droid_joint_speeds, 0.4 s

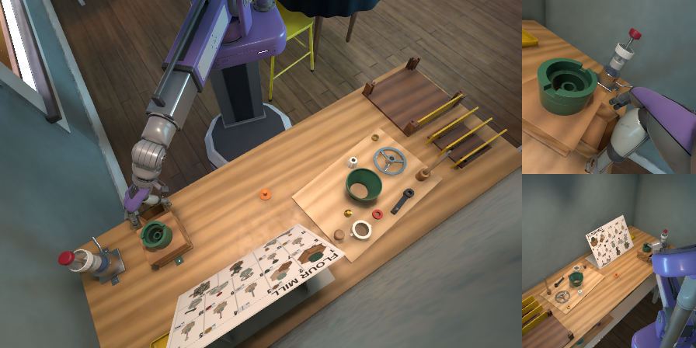R joints 30 86 124 -22 -55 53, 654 -388 68, 15 6 -99, 31 -95 -1, 93, tips 15 -10 122, 24 104 119, 7 105 123, -9 32 78, -18 32 70. Torso joints 642. Base. Camera 980 -56 843, -42 4 -91, 25 97 -8

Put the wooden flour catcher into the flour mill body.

[0.21, -0.05, -0.038, 0.12, 0.12, -0.22, 0.00, 0.000, 0.000, 0.000, 0.000, 0.000, 0.000, 0.000, 0.000, 0.000, 0.000, 0.000, 0.000, 0.000, 0.000, 0.000, 0.000, 0.000, 0.000, 0.000]
